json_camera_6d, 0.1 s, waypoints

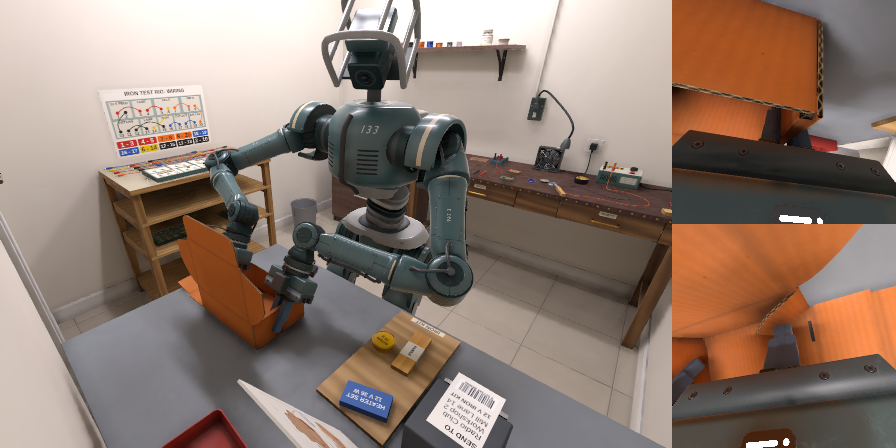R -284 174 815, -23 96 -14, -75 -8 66, 0. L -135 222 727, -37 93 -4, 77 28 -57, 9. Base. Camera 551, 0 -90 -44
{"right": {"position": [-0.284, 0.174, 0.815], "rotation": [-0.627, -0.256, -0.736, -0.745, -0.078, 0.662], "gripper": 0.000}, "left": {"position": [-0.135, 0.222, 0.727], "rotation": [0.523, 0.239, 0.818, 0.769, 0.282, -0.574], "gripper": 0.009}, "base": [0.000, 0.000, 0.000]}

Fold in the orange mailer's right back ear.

{"right": {"position": [-0.277, 0.152, 0.800], "rotation": [-0.633, -0.250, -0.733, -0.745, -0.062, 0.664], "gripper": 0.000}, "left": {"position": [-0.135, 0.230, 0.731], "rotation": [0.514, 0.259, 0.818, 0.771, 0.279, -0.573], "gripper": 0.000}, "base": [-0.001, 0.000, -0.001]}
